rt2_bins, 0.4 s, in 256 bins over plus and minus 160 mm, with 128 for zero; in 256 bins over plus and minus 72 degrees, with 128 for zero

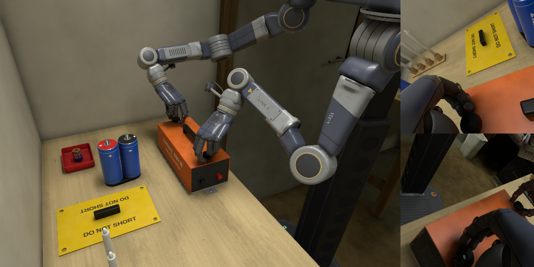R 499 -187 129, 0 0 -100, -71 70 0, 35, tips 15 22 125, 24 71 126, 6 72 125, -10 40 66, -21 40 59. L 421 58 127, 0 0 -100, -81 -58 0, 35, tips 15 -22 124, 24 -72 125, 6 -72 125, -10 -40 66, -22 -39 59. Base. Camera 566 731 611, -15 -84 -51, -99 16 3

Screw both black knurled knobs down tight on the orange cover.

0 128 128 128 128 128 128 223 128 134 127 127 122 127 128 125 128 128 128 128 128 128 128 128 128 128 128 128 128 226 129 118 126 127 134 126 128 134 126 128 128 127 128 128 128 128 128 128
